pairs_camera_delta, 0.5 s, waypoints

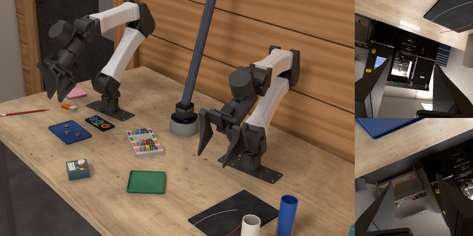R -394 -68 1592, -49 85 -20, 62 18 -76, 75. L 92 103 1272, -57 74 -36, 79 36 -50, 75. Camera 1645, 3 -89 -45

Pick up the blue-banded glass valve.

R: position x=+30 y=-13 z=-6 rotation rx=+3.0 ry=+3.4 rz=-2.5 grip=-33 | L: position x=-9 y=-20 z=-5 rotation rx=+4.6 ry=+1.1 rz=+2.9 grip=-33
